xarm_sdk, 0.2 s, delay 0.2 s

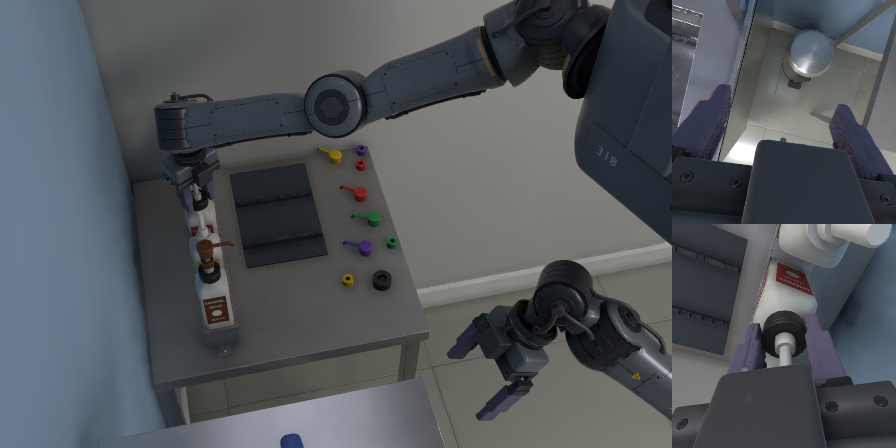R 452 -663 971, 0 0 -100, 99 12 0, 39. L 350 -3 1125, 47 -15 -87, -30 -96 0, 94. Base. Camera 864 371 2243, -36 -51 -78, -81 58 0
right.set_servo_cartesian([451.8, -663.0, 971.1, 180.0, -0.1, 97.1])
right.set_gripper_position(351)
left.set_servo_cartesian([349.7, -2.7, 1124.8, -179.9, -29.8, -17.2])
left.set_gripper_position(850)
base.move(0.0, 0.0, 0.0)

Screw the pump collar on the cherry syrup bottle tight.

right.set_servo_cartesian([452.4, -663.5, 971.0, 180.0, -0.1, 74.2])
right.set_gripper_position(451)
left.set_servo_cartesian([349.7, -2.6, 1124.6, -179.9, -29.7, -17.3])
base.move(0.1, 0.2, 0.0)
